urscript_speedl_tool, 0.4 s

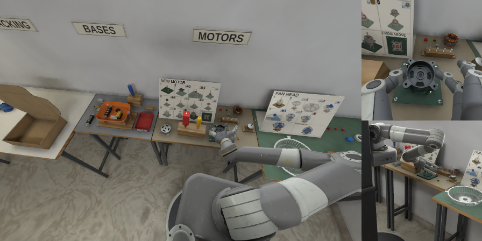R 275 833 478, 12 59 80, 99 -4 -11, 66, tips 0 -48 176, 30 95 176, 0 41 178, -30 98 176. Base. Camera 908, 0 83 56, 100 0 0

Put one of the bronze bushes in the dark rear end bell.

speedl(in_tool([-0.019, -0.001, 0.014, 0.00, 0.00, 0.00]), a=5)
rq_move(170)
set_thumb([0.000, 0.000, 0.000])
set_index([0.000, 0.000, 0.000])
set_middle([0.000, 0.000, 0.000])
set_ring([0.000, 0.000, 0.000])
set_base([0.000, 0.000, 0.000])
